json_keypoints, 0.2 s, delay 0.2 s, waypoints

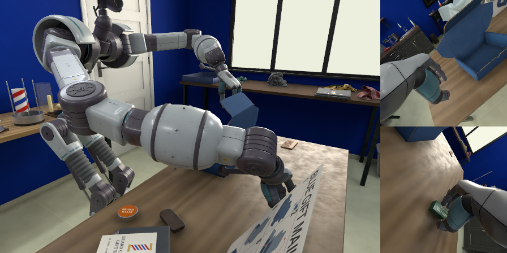R 946 -430 27, 36 -9 -93, 25 97 1, 47, tips 21 25 153, 30 92 155, 6 93 155. L 703 130 172, 0 -1 -100, -88 47 -1, 30, tips 22 -33 153, 30 -83 154, 5 -83 155. Base. Camera 853 -1024 461, -27 90 -33, 96 29 1
{"right": {"points": [902.3, -419.8, 138.4, 937.6, -462.8, 26.9, 954.7, -397.7, 27.5], "thumb": [21.4, 24.7, 153.4], "index": [29.8, 92.2, 154.5], "middle": [6.1, 92.7, 154.6]}, "left": {"points": [702.8, 130.8, 292.2, 681.0, 141.3, 172.1, 725.0, 118.0, 172.4], "thumb": [21.6, -33.0, 152.9], "index": [30.1, -83.4, 154.4], "middle": [5.4, -83.0, 154.6]}, "base": [0.0, 0.0, 0.000]}

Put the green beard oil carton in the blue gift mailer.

{"right": {"points": [903.1, -419.4, 135.7, 939.4, -455.6, 24.1, 952.9, -404.9, 24.3], "thumb": [21.4, 32.6, 153.4], "index": [29.8, 84.0, 154.5], "middle": [6.1, 84.4, 154.6]}, "left": {"points": [703.9, 128.9, 291.6, 681.4, 140.6, 171.7, 725.7, 117.2, 171.6], "thumb": [21.6, -33.1, 152.9], "index": [29.4, -84.4, 155.1], "middle": [6.1, -83.6, 155.2]}, "base": [-0.1, 0.4, 0.000]}
